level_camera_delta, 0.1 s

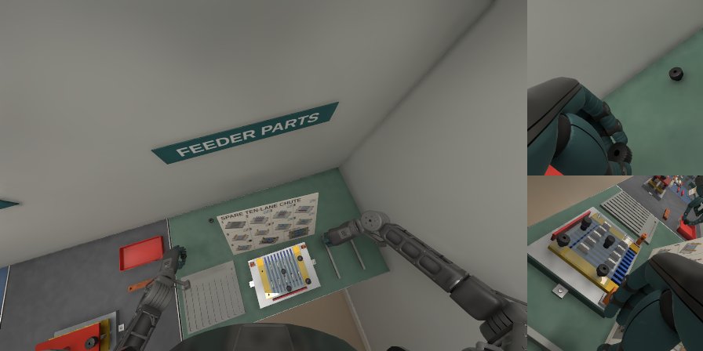R 301 854 31, 0 100 0, -93 0 -37, 28, tips 15 25 124, 24 68 125, 7 69 125, -10 40 66. L -355 884 -42, 0 100 1, 29 1 -96, 16, tips 15 -32 124, 24 -63 126, 7 -63 125, -10 -43 56. Base. Head 0 69. Camera 993, 0 93 36, 100 0 0

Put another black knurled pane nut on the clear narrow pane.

R500500500500500500499t500500500i500501500m500500500r500500500 L532500487500510500485t501487497i499507498m500505498r500500500 B500500500 E500499
